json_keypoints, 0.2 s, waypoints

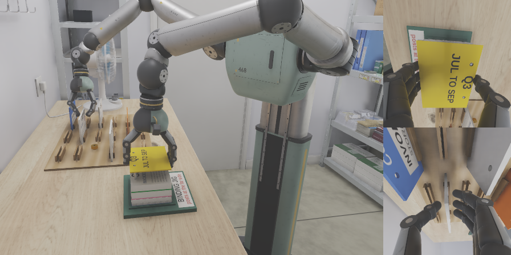R 532 -548 103, 17 30 -94, -86 51 0, 22, tips 0 -21 145, 23 20 147, 0 19 147, -23 19 147. L 592 -2 117, 4 -2 -100, 85 -52 5, 98, tips 0 61 145, 23 -55 146, 0 -55 147, -23 -55 146. Base. Camera 1026 614 485, -65 -68 -34, -73 68 3
{"right": {"points": [510.9, -584.1, 215.2, 549.7, -559.2, 102.4, 513.7, -537.6, 102.6], "thumb": [0.0, -20.7, 144.9], "index": [23.0, 19.6, 147.2], "middle": [0.0, 19.0, 146.6], "ring": [-23.0, 19.2, 146.8]}, "left": {"points": [586.5, 0.7, 236.8, 641.8, -32.8, 119.9, 541.5, 28.5, 114.1], "thumb": [0.0, 60.5, 145.0], "index": [23.0, -55.0, 146.5], "middle": [0.0, -54.9, 146.6], "ring": [-23.0, -54.8, 146.3]}, "base": [0.0, 0.0, 0.000]}

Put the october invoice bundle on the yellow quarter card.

{"right": {"points": [510.7, -583.7, 215.4, 548.6, -558.3, 102.7, 514.6, -537.9, 102.8], "thumb": [0.0, -18.7, 144.9], "index": [23.0, 16.6, 147.2], "middle": [0.0, 17.0, 146.6], "ring": [-23.0, 17.2, 146.8]}, "left": {"points": [586.4, 1.1, 228.1, 635.5, -28.6, 110.8, 547.7, 25.1, 105.7], "thumb": [0.0, 48.6, 146.5], "index": [23.0, -48.3, 147.0], "middle": [0.0, -47.7, 146.7], "ring": [-23.0, -48.5, 146.9]}, "base": [0.0, 0.1, 0.000]}
